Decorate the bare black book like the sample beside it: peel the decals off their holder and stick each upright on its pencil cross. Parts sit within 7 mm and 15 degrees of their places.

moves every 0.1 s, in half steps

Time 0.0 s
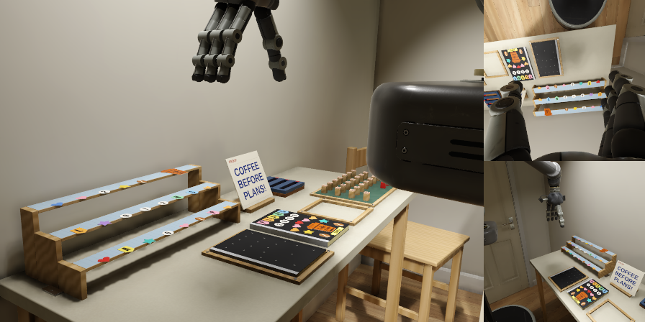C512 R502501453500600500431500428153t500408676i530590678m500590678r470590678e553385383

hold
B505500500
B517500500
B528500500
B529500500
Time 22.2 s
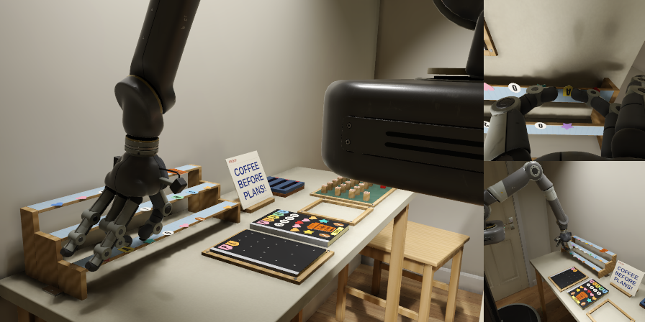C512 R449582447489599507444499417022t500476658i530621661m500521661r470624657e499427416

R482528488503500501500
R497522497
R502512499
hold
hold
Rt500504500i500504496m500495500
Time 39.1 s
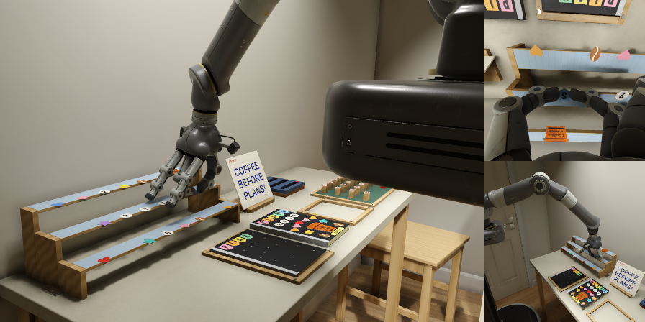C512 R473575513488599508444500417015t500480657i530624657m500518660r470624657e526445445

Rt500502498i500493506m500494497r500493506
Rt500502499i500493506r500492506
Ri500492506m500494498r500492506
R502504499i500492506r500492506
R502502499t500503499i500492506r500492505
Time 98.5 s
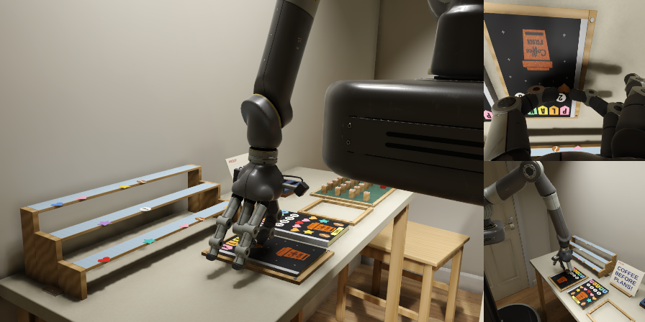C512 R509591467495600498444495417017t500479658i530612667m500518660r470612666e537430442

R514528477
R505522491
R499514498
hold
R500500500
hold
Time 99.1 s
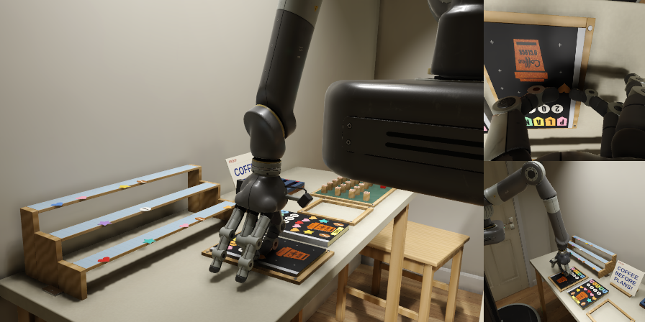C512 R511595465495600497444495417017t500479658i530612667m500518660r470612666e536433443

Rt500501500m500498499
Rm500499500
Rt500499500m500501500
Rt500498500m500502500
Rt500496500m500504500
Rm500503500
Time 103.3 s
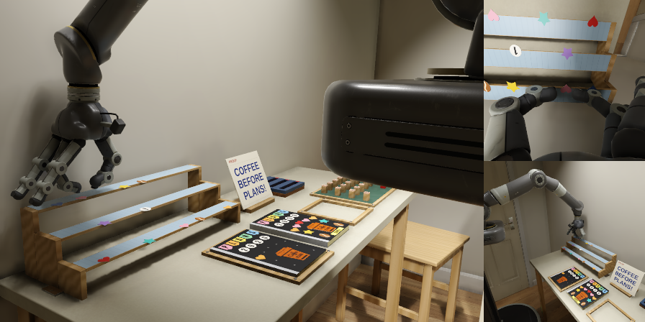C512 R421562466496600502444499417025t500475658i530624657m500523661r470622659e495438420

R476530504
R494524502
R502514499
R502506499
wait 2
Rt500504500m500495500r500503497
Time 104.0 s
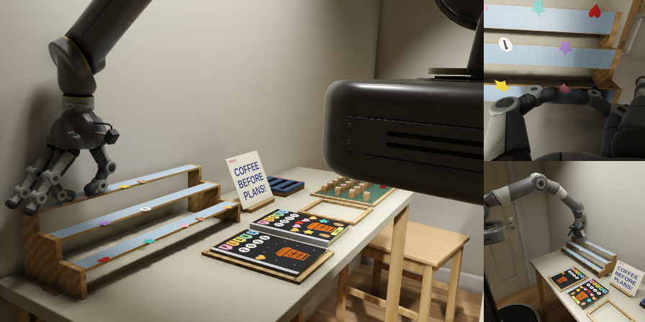C512 R419565466495600503444500417024t500475658i530624657m500522660r470622659e493443420

hold
hold
Rt500503501m500497501r500503497
Rt500498500m500500501
Rt500500499i500498502m500497499r500502498
Rt500502498i500494505m500494497r500498502
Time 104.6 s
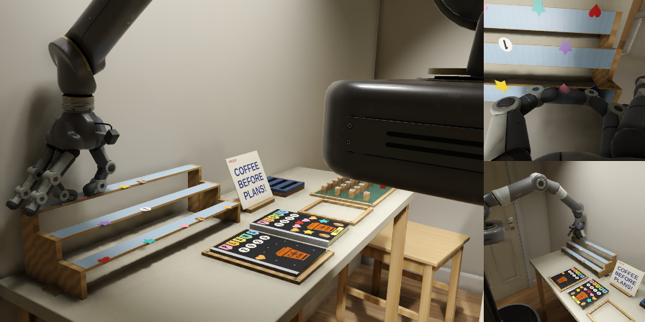C512 R419565466495600503444500417017t500478657i530623658m500518659r470620661e493443420

Ri500493506r500494505
Rt500504499i500492506r500492506
Ri500492506r500492506
R502502499i500492506r500494505
R502500499i500492505r500493505
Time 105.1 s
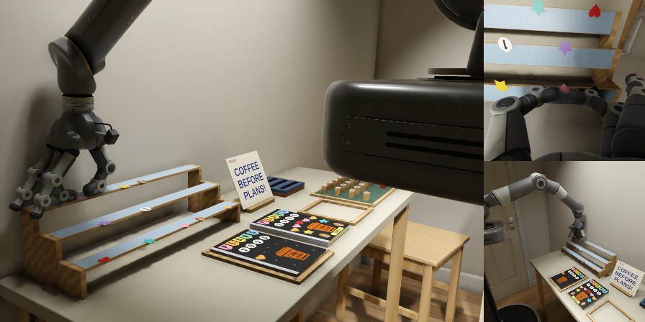C512 R419565466495600503444500417017t500478657i530612667m500518659r470614666e493443420

R503498501i500492505m500494498r500494504
R503496501i500492505
R503494503i500492505
R503492503i500492505r500497502
R503490503t500504498i500492504
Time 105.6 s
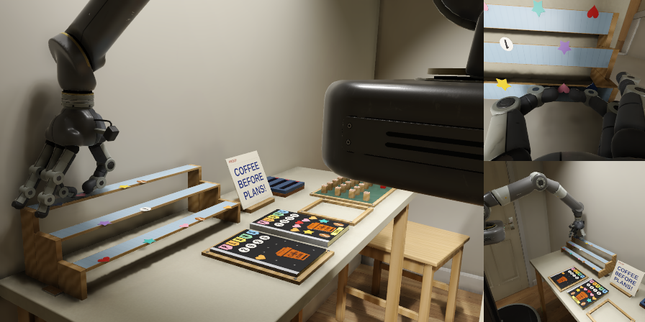C512 R419563466495600502444499417017t500478658i530600674m500517660r470607671e493442420

R503486501
R500486500
R500492500
hold
hold
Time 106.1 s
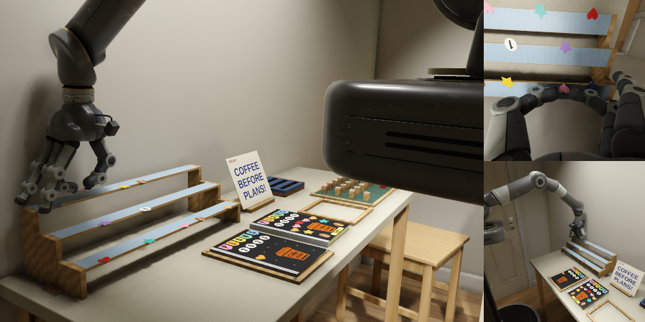C512 R419561466495600503444500417017t500478658i530596676m500517660r470605672e494440420

R512482502
R529468501t500503499m500495498r500504497
R561476505i500503498m500496498r500506496
R587496506t500502499i500506497r500507495
R599512508497500499500i500508496r500509494
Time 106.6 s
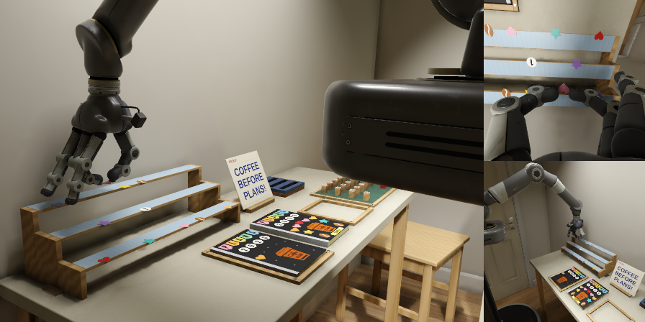C512 R434558467495600503444500417017t500478658i530599674m500517660r470606671e501430420

R601522507i500508496r500508494
R598528506497500499500i500507496m500497499r500508494
R596532507i500506497r500506495
R596536507497500499500i500505497r500506495
R596538507i500504498r500507495
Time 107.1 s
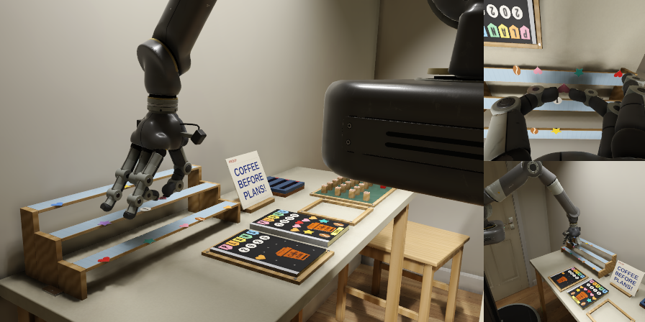C512 R462566468495600501444498417017t500478658i530609669m500517660r470610669e514423426

R595540507498500501500i500502498e539498525
R595542507496500502500e540504527
R595544507e541508530
R592544506497498499500i500502499
R592546506r500501499
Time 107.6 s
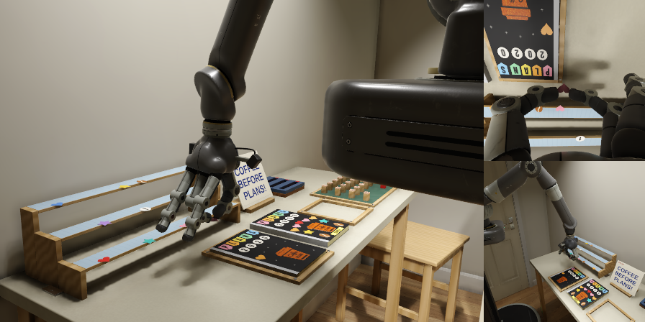C512 R488579470495600498445496417017t500478658i530612667m500517660r470617664e526424434

R590546507
R587546506
R583546506498500501500
R570542505
R552538504
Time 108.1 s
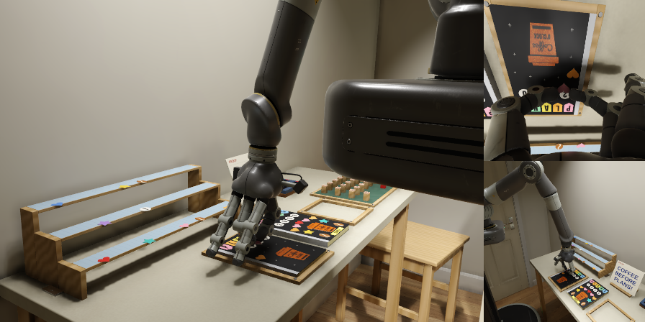C512 R510591471494600497445495417017t500478658i530612667m500517660r470614666e538430443

R529530503499500498500
R513524499
R504512500
R500504500
hold
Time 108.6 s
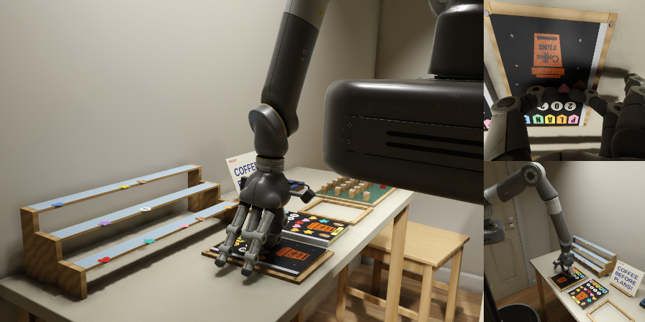C512 R513595471495600497445495417017t500478657i530612667m500518660r470614666e540434445

hold
Rt500501500m500497498r500503498
Rm500499499r500501499
Rt500499500m500501500r500499500
Rt500498500m500502500r500499501
Rt500496500m500504500r500498502
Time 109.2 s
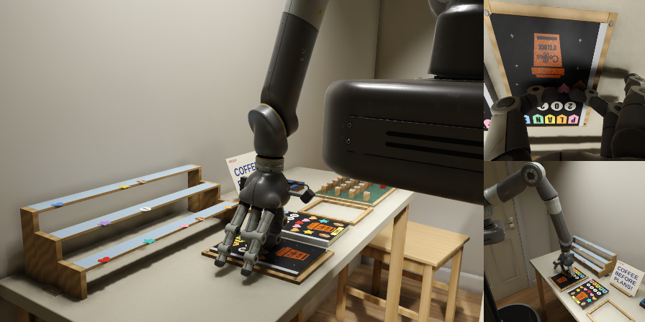C512 R513595471495600497445495417018t500478657i530612667m500518660r470614666e539434445

Rr500497502
Rr500499500
Rt500497500r500501499
R500498500r500500501
R500492500
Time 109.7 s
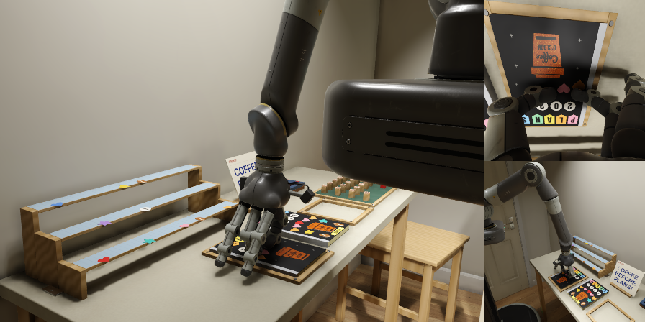C512 R513595471495600497445495417025t500474657i530612667m500522660r470614666e540434445

R501488497500502500500t500501501i500504497m500501500r500504497
R498490481497504503500i500508494r500508494
R496498469493506505500i500510492r500510492
R498508479i500508493r500509492
R499514492i500505495
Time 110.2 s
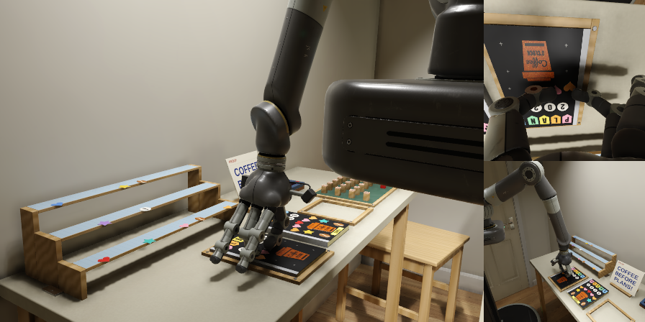C512 R512594467493600495443491419025t500475658i530621660m500523660r470621660e542433445

R499514498i500503497r500503497
R500510500r500505496
R499508498r500503497
Rr500504496
Rt500499503
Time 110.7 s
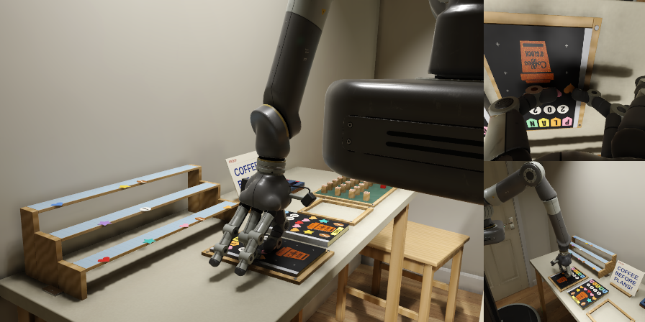C512 R512595467493600495442492419024t500476656i530624657m500523660r470623658e541434445

hold
R497504497
R489490494
R475474487t500499503
R446466475502500499500t500500501
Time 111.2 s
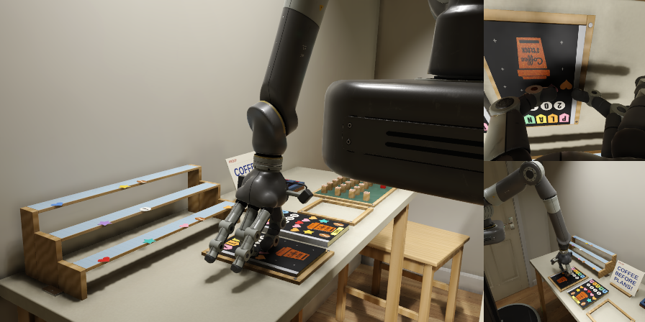C512 R509593466493600495443491419025t500475659i530624657m500523660r470625657e540432444

R420464465t500500499
R404470458502498499500i500501500
R402474459502498499500
R404476458504500498500
R404476458504500498500
